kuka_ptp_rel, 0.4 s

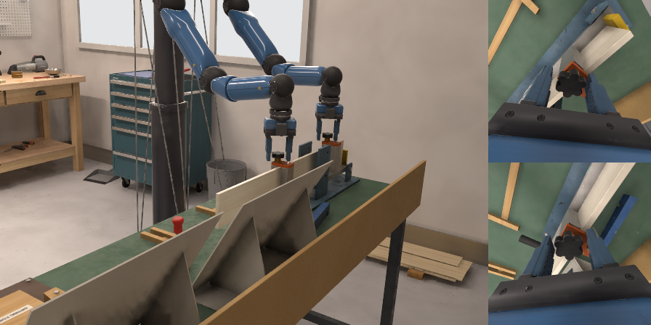R joints 13 40 60 0 -100 39, 644 -348 196, 0 1 -100, 79 62 0, 52. L joints -20 45 51 0 -96 -38, 646 11 196, 0 0 -100, 85 53 0, 52. Torso joints 842. Base. Camera 1413 -1732 634, -52 81 -28, 83 55 3

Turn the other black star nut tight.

R: PTP_REL {A1 0.12, A2 -0.22, A3 0.44, A4 0.17, A5 0.01, A6 -48.32}
L: PTP_REL {A1 -0.01, A2 0.04, A3 0.04, A4 -0.10, A5 -0.07, A6 48.04}
